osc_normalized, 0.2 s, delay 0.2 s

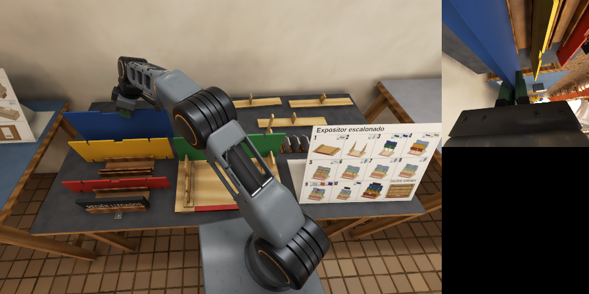R 573 405 215, 5 46 -89, -99 11 0, 6. Base. Camera 12 155 720, 57 -10 -81, -17 -99 0

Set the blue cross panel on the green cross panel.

[-0.050, -0.234, 0.172, 0.001, -0.002, 0.024, 1.00, 0.000, 0.000, 0.000]
